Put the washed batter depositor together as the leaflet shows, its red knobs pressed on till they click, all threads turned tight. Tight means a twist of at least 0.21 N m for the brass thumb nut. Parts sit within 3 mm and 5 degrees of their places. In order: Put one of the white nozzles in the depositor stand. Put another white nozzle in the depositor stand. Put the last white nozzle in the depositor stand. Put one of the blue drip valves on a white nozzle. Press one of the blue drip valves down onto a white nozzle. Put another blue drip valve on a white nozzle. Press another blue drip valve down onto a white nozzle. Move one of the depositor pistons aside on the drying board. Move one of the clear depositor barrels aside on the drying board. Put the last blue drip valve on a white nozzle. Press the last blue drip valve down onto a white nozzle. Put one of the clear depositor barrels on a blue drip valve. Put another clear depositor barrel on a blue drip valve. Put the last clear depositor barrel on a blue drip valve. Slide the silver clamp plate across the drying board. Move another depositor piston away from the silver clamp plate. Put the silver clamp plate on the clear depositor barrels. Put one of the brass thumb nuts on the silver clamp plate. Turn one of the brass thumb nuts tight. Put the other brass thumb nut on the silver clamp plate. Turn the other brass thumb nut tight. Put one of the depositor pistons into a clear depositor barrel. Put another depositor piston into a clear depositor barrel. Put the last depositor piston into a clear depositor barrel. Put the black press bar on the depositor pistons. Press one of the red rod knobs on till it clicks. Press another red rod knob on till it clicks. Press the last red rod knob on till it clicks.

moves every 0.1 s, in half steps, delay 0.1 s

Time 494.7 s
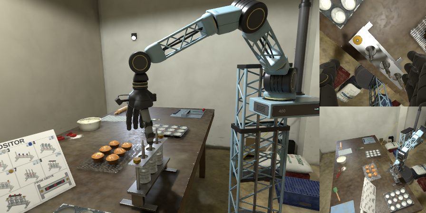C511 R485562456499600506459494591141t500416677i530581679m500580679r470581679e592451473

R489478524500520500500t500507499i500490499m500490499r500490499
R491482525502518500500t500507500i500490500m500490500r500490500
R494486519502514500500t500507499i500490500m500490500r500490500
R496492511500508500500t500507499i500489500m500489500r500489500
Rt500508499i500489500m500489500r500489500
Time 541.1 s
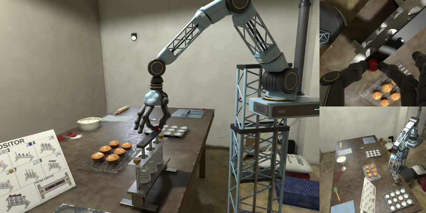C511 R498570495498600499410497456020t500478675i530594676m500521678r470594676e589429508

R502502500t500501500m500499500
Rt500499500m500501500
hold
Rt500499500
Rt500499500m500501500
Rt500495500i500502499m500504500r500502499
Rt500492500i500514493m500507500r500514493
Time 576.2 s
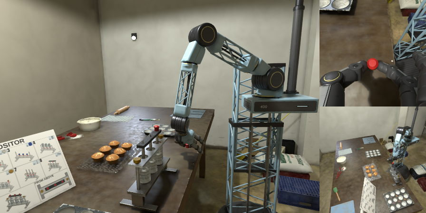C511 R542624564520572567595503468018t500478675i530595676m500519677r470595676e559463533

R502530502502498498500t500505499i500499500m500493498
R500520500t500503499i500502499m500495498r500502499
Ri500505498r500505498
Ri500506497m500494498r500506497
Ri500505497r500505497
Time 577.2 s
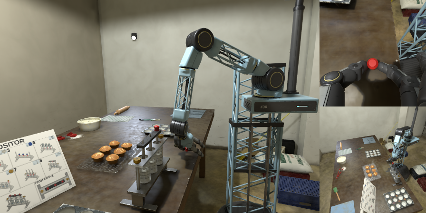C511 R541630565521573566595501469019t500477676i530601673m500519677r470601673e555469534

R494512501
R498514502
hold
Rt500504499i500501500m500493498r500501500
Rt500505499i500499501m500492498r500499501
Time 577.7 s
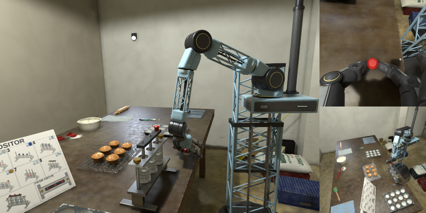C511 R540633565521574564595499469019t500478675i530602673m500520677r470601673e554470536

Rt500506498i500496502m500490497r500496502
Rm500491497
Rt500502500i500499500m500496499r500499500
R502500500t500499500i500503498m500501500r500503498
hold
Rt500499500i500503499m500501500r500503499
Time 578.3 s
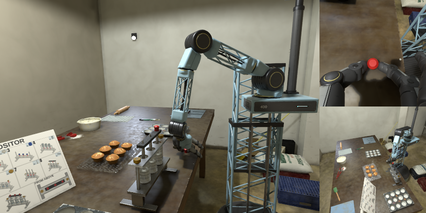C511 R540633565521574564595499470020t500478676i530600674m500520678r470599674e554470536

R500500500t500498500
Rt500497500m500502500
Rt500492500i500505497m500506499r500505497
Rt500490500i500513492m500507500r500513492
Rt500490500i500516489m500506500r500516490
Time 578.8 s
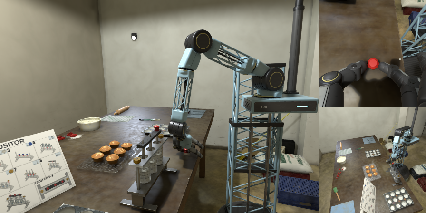C511 R540633565521574564595499470026t500474675i530604672m500524678r470603672e554470536

Rt500492500i500514490r500514490
Ri500509492r500509493
R502498500493502503500i500505495r500506495
R502496502487502505500t500499501i500502498
R501494504478502508500t500502501i500505496r500502498
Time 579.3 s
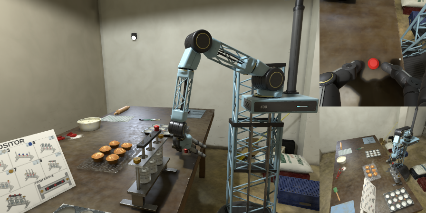C511 R540633565521575563595499469042t500464675i530620661m500529678r470623659e554469537

R503492507471504510500t500504500i500505496
R503492507467504511500t500504500i500504496
R503492507465504513500i500501499r500502498
R503492507465504513500t500502500i500502498r500503497
R503492507465504513500
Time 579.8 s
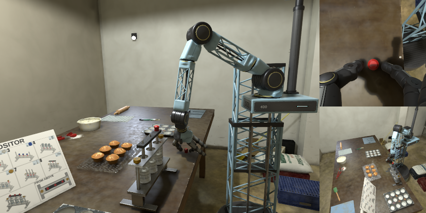C511 R540632566515590541594500466039t500467676i530622659m500529678r470622659e557457551

R503494507465504513500
R503494507465504511500
R503494507467504511500
R503496507471504510500
R501496504478502508500
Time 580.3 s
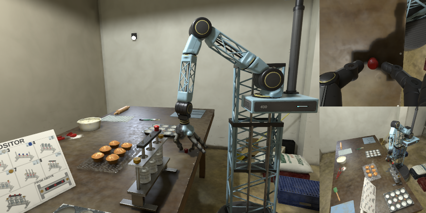C511 R541630567505599511593500462038t500468676i530622659m500529678r470622659e562449571

R501498504487502503500
R502500502493500503500
hold
R502500500498500500500
hold
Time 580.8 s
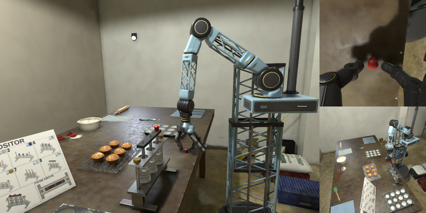C511 R541630567501600500592499462038t500468676i530622659m500529678r470622659e563448582

R500500502
R500500498500504500500
R502500500500522500500
R501500504500546500500
R502502502500576500500
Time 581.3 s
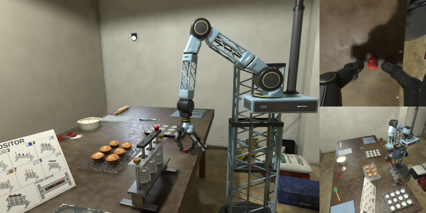C511 R541630567501600500589499455038t500468676i530622659m500529678r470622659e563448582

R500504500500596500500
R502504502500606500500
R502502502500608500500
R502502500500606500500
R500502500500600500500
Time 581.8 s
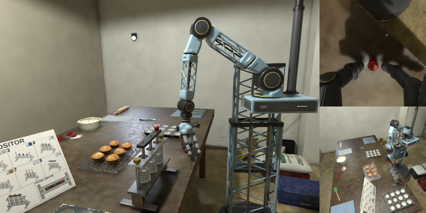C511 R541631568501600499524499403038t500468676i530623659m500529678r470622659e563448575

R500502500500580500500
R500502502500554500500
R502500500500526500500
hold
R500500500500500500500
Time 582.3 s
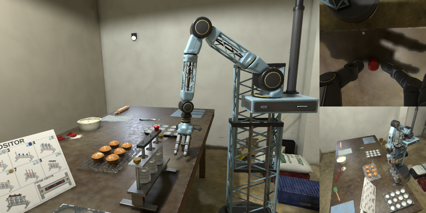C511 R541631568500600499461500408038t500468676i530623659m500529678r470622659e563448571

R500500500
Rt500502500i500502498m500499500r500503497
Rt500506500m500495500
R500502500t500509500m500492500
R500502500t500511500m500490500r500503497
Rt500502500m500498500
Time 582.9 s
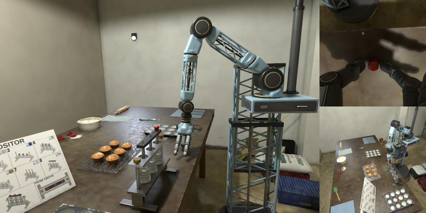C511 R541631568500600499461500408029t500473676i530622660m500525678r470622660e562448571

Rt500506498i500501499m500492497r500501499
Rt500510496i500497502m500484494r500497502
Rt500513495i500493505m500480492r500494505
Ri500493506m500482493r500493505
Ri500496503m500481493r500495503
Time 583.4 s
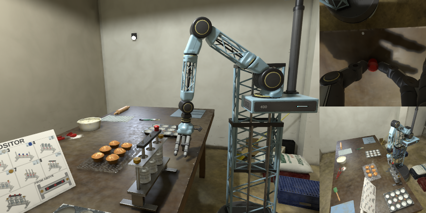C511 R541631568500600499461500408020t500478675i530615665m500520677r470615665e562448570

Rt500512496i500498501r500496503
Ri500498502r500493505
Ri500496502
Rr500498501
Ri500499501
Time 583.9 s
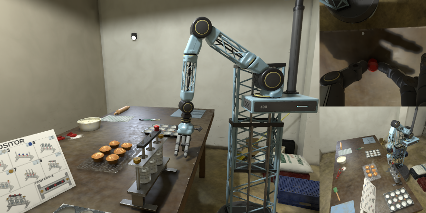C511 R541631568500600499461500408019t500478675i530609670m500520677r470606671e562448570

hold
Rr500498501
Rr500496502
hold
R500494500r500496502
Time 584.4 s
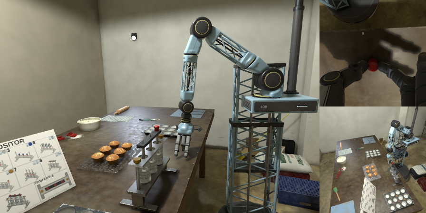C511 R541631568500600499461500408019t500478675i530606672m500520677r470605672e562448571

R502478500r500496502
R502458500
R500436498r500496502
R495420493
R491410484500504500500
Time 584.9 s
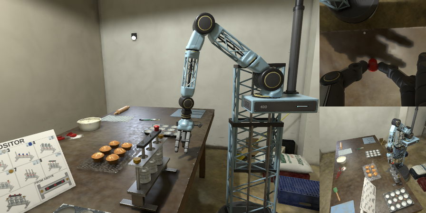C511 R541623568500600499461500408019t500478675i530606672m500520677r470599675e568441571

R487404473500506500500
R481400457498508498500
R472398441498510498500
R466402429500512500500
R461404422500514500500
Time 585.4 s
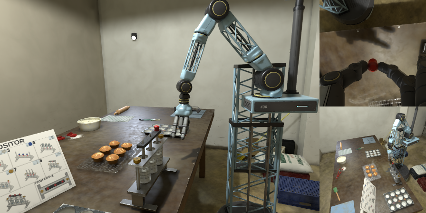C511 R537597559500600499456499410019t500478675i530606672m500520677r470598675e586424568

R460408418498516500500
R457412415498516500500
R455416413500516500500
R454420406500516500500
R455426405498518500500
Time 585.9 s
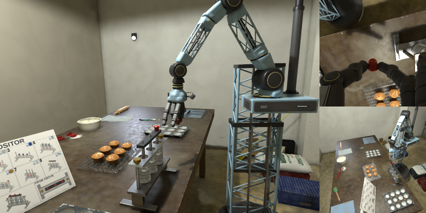C511 R526573537499600499444499417019t500478675i530606672m500520677r470598675e599416558

R451430404498518502500
R450436399500518502500
R449444395500520502500
R448456391498520500500
R446464390498520502500r500498500
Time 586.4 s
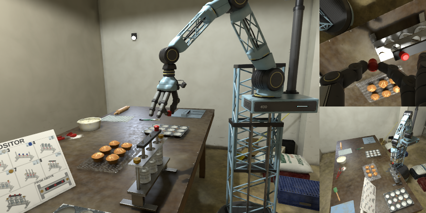C511 R511554508498600499429498430019t500478675i530606672m500520677r470598675e599418544

R444476388500520502500
R444484386500520502500r500498501
R443498384498520502500
R444510386498522502500e452562437
R447520393500520502500e454568437
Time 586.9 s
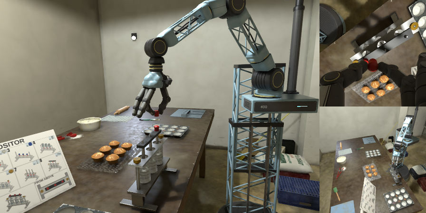C511 R498549480498600499418498443019t500478675i530606672m500520677r470595676e591428530

R451526402499518504500
R460528420499514504500
R472528441498510502500
R483528466498506502500
R492528488
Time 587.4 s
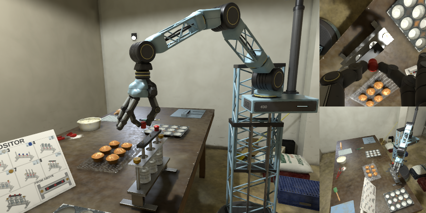C511 R486556456497600500410498456019t500478675i530606672m500520677r470595677e580446514

R498516498
hold
hold
hold
R502518502
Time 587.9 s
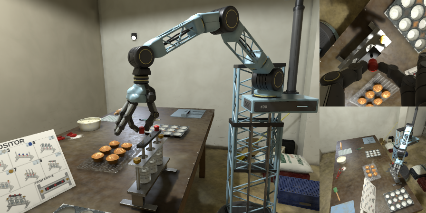C511 R485559455497600499410497457019t500478675i530606672m500520677r470595677e579449513

R502534502
R502536502500498500500
R502528502
R502524502
R502520500
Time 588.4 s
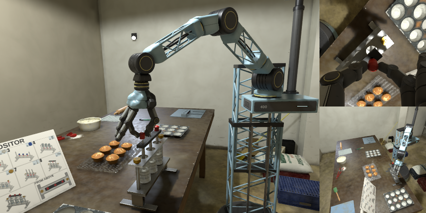C511 R485566455497600499410497456019t500478675i530606672m500520677r470595677e578451512

hold
R500502500
hold
hold
R500500500498500502500t500516494i500503498m500476490r500502499
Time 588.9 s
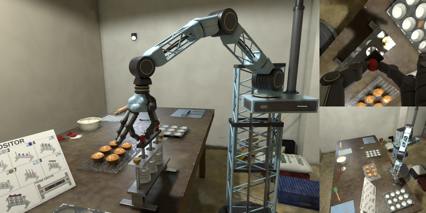C511 R485569455497600499410497456019t500478675i530606672m500520677r470595677e577452512

R502500500497500503500t500528487i500504497m500459478r500504498
R502500500t500537479m500447464r500503498
R502502498500500502500t500537479i500502498m500446464r500500499
Rt500537479i500502498m500446463r500498501
R500502500i500503498
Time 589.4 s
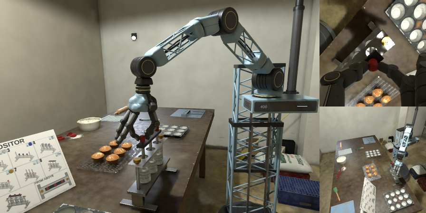C511 R485569455495600498410494456017t500480674i530605672m500520677r470597675e578450512

R500506502
R500512500
R502516500
R502516500
R502522500
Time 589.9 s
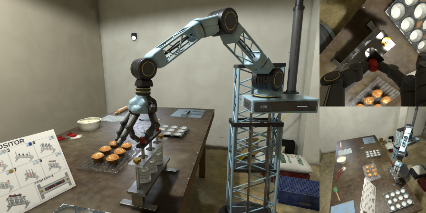C511 R485570455495600498410494456017t500480674i530605672m500520677r470596676e578451512

R500528500
hold
hold
hold
R500512500503500497500
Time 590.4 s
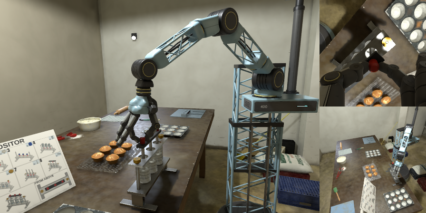C511 R485571455494600497410493456017t500481673i530605672m500521677r470596676e577451512

R500498500503500495500t500531484i500502499m500450469r500498501
R501488504t500527488i500501499m500456476r500496501
R504480509t500522491i500499500m500463482r500495502
R504480509500500498500t500517493m500471487r500495502
Rt500513496i500496502m500479492r500498501
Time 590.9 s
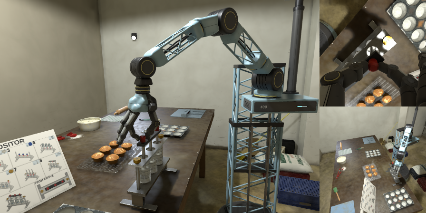C511 R486568456496600499410496456018t500479675i530604672m500520677r470591678e578451512

Rt500511496i500495503m500483494r500501499
Rt500510497m500485495r500503499
Rt500510497i500498501m500486495
R500500498t500509497m500487496r500503499
R497510493t500509497i500501499m500488496
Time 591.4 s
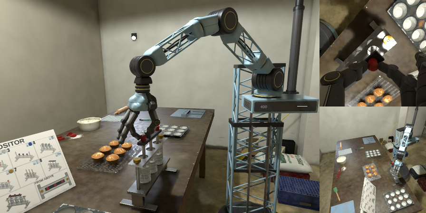C511 R486568456497600499410497456019t500478676i530599675m500521678r470593677e577450513

R498516491t500508497i500500499
R499512494i500499500m500489496
R500500498i500497501
Ri500495502
hold
R500502500t500505498i500499501m500492497
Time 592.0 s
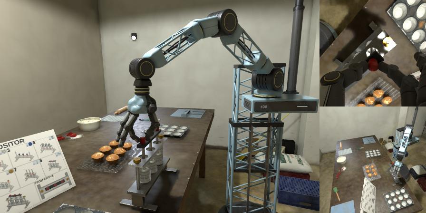C511 R485570455497600499410497456020t500478675i530595676m500521678r470594677e577452512

Rt500502499i500502499m500498499
Rt500499500i500503499m500501500
Ri500502499
Rt500499500
Rt500499500m500501500
Rt500496500m500503500
Rt500491500i500510494m500508500r500512494
Rt500489500i500517490m500510500r500517491
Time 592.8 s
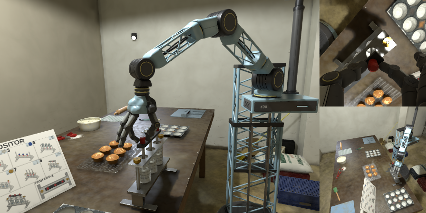C511 R485571455497600499410497456027t500475675i530598675m500525678r470594677e577452512

Rt500488500i500519488m500511500r500520488
Rt500488500i500516489m500511500r500516489
Rt500488500i500510492m500511500r500513490
Rt500488500i500506495m500511500r500509493
Rt500488500i500502498m500511500r500506495
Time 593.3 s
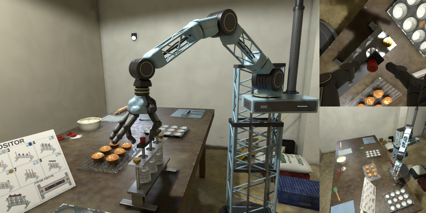C511 R485571455497600499410497456060t500458676i530622660m500541678r470620661e577452512

Rt500487500i500504496m500511500
Rt500487500m500511500
Rt500487500i500504496m500512500r500502498
Rt500489500m500510500
Rt500493500
